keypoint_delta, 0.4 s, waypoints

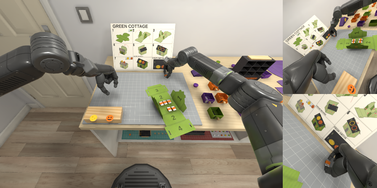R 170 470 581, -7 100 -2, -28 0 96, 14, tips 15 25 125, 15 64 126, 6 44 74, -10 40 66, -22 39 59. L -124 321 306, 12 99 -7, -51 0 -86, 19, tips 14 -23 125, 15 -70 126, 7 -43 74, -10 -40 66, -21 -39 59. Base. Head 0 45. Camera 493, 0 76 65, 100 0 0

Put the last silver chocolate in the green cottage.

R500494500496501513504501487t501513497i501488497m500500495r500500495l502500496 L500500500503500504498500496t500500500i500500500m500500500r500500500l500500499 B500500500 E500500
